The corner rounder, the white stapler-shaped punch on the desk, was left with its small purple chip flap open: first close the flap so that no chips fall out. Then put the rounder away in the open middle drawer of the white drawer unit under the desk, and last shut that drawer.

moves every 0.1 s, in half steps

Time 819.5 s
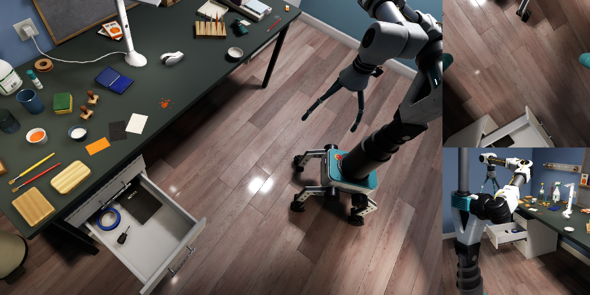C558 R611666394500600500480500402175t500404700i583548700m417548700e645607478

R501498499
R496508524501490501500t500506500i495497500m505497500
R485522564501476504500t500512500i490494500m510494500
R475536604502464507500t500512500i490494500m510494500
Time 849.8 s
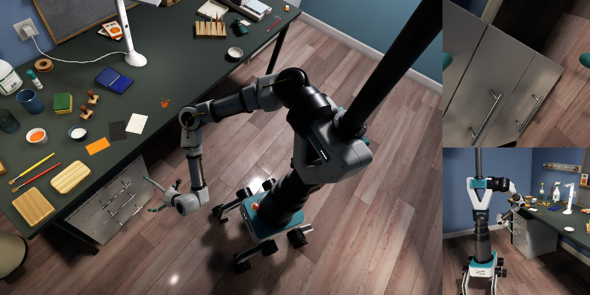C558 R452815371444570545554572457175t500403699i583548699m417548700e496703407

hold
hold
hold
hold
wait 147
done
